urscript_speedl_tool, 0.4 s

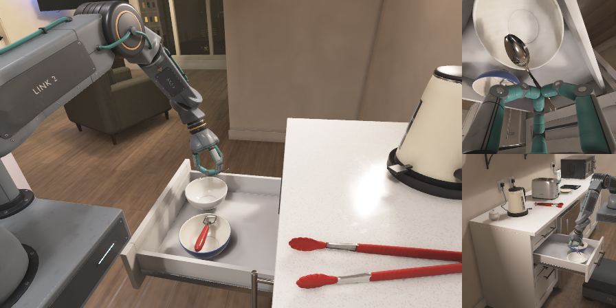R -70 485 704, 32 90 -28, 95 -29 14, 2, tips 0 -7 133, 11 6 133, -7 4 133. Camera 1257, -2 51 86, 100 5 0

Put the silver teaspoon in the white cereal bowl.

speedl(in_tool([0.001, -0.002, 0.004, 0.00, 0.00, 0.00]), a=5)
rq_move(255)
set_thumb([0.000, 0.000, 0.000])
set_index([0.000, 0.000, 0.000])
set_middle([0.000, 0.000, 0.000])
